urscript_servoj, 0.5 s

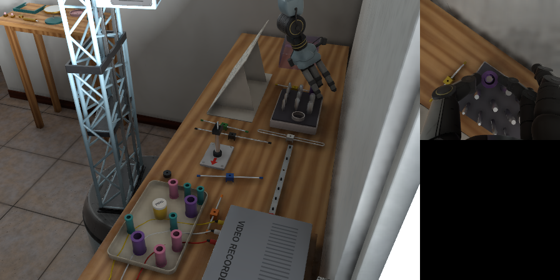R joints -5 64 -3 108 -21 -21 95, 759 66 127, 46 13 -88, 35 -94 4, 31, tips 0 -29 175, 30 95 176, 0 25 177, -30 95 176. Torso joints 804. Camera 499 -1423 937, -9 79 -61, 99 11 0
servoj([-0.0926, 1.1228, -0.0446, 1.8845, -0.3604, -0.3743, 1.6584])
rq_move(203)
set_thumb([0.000, -0.029, 0.175])
set_index([0.030, 0.095, 0.176])
set_middle([0.000, 0.025, 0.177])
set_ring([-0.030, 0.095, 0.176])
set_torso([0.804])

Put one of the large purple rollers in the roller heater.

servoj([-0.0949, 1.1586, -0.0475, 1.8638, -0.3494, -0.3899, 1.6503])
rq_move(227)
set_thumb([0.000, -0.022, 0.173])
set_middle([0.000, 0.015, 0.174])
